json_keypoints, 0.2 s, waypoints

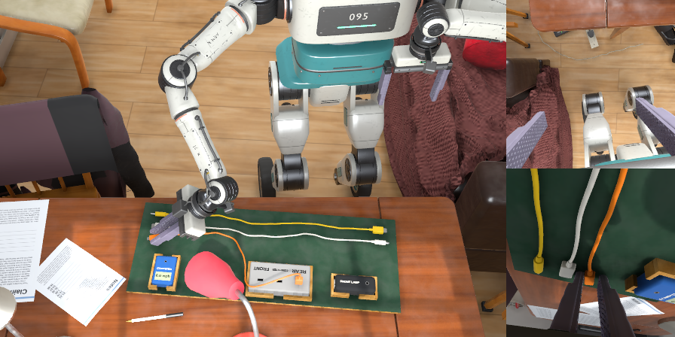R 531 -558 776, 3 -70 -71, 100 5 0, 21. L 300 120 986, 0 0 -100, 0 -100 0, 128. Base. Camera 1251 -366 2113, -56 5 -83, 9 100 0
{"right": {"points": [527.2, -473.3, 861.1, 510.9, -558.8, 776.0, 551.4, -556.9, 776.0]}, "left": {"points": [300.0, 119.9, 1106.2, 300.0, 45.9, 986.2, 300.0, 193.9, 986.2]}, "base": [0.0, 0.0, 0.000]}

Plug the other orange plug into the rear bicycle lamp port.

{"right": {"points": [527.4, -473.6, 861.2, 521.3, -558.5, 776.0, 541.3, -557.5, 776.0]}, "base": [0.2, 0.0, 0.000]}
